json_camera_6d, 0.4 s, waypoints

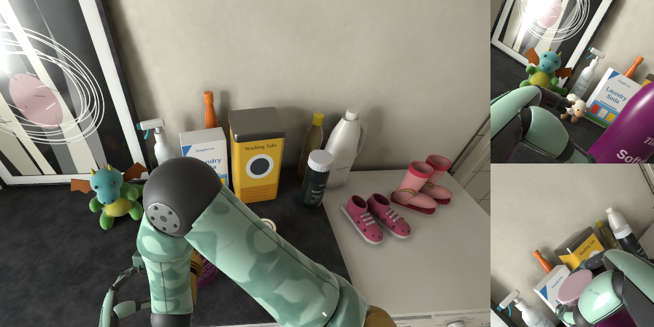R -132 84 498, -61 -42 67, 79 -41 47, 21, tips 10 23 103, 17 55 104, 4 57 104. L -204 254 531, 69 -25 67, 69 48 -54, 81, tips 13 11 103, 17 -89 104, 3 -90 105. Camera 716, 0 -75 -67
{"right": {"position": [-0.132, 0.084, 0.498], "rotation": [-0.081, -0.813, -0.577, 0.785, -0.408, 0.465], "gripper": 0.021, "thumb": [0.010, 0.023, 0.103], "index": [0.017, 0.055, 0.104], "middle": [0.004, 0.057, 0.104]}, "left": {"position": [-0.204, 0.254, 0.531], "rotation": [0.186, -0.841, -0.507, 0.695, 0.478, -0.538], "gripper": 0.081, "thumb": [0.013, 0.011, 0.103], "index": [0.017, -0.089, 0.104], "middle": [0.003, -0.090, 0.105]}}

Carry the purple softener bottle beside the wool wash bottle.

{"right": {"position": [-0.131, 0.083, 0.499], "rotation": [-0.085, -0.813, -0.575, 0.786, -0.410, 0.464], "gripper": 0.006, "thumb": [0.016, 0.047, 0.095], "index": [0.017, 0.040, 0.099], "middle": [0.004, 0.051, 0.102]}, "left": {"position": [-0.203, 0.253, 0.533], "rotation": [0.187, -0.842, -0.507, 0.693, 0.478, -0.539], "gripper": 0.081, "thumb": [0.013, 0.011, 0.103], "index": [0.017, -0.089, 0.104], "middle": [0.003, -0.090, 0.105]}}
